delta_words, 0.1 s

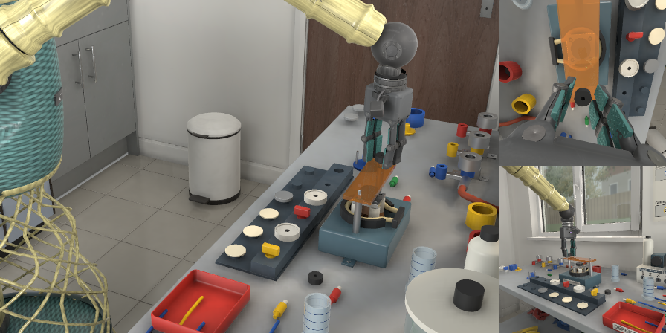R 280 587 1244, 0 100 1, -70 0 71, 36. Camera 747, 0 45 90, 100 -1 0

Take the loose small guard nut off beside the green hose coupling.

R away 1 cw 27
